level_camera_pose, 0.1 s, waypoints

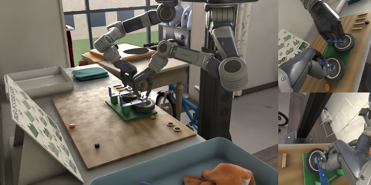R -62 451 1242, 0 100 0, 98 0 -21, 15, tips 15 26 124, 15 67 125, 6 44 74, -10 41 66, -22 39 59. L 0 451 1118, 0 100 0, 99 0 -15, 15, tips 15 -26 124, 15 -68 126, 6 -43 74, -10 -40 66, -21 -39 59. Base. Camera 555, -1 37 93, 100 3 0
R484613561500600500598500479015t500500500i500500500m500500500r500500500l500500500 L500613530500600500599500485015t500500500i500500500m500500500r500500500l500500500 B500500500

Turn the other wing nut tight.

R485614560499600500587501549014m500500499 L500613529500600500583500555014m500500499r500500499l500500499
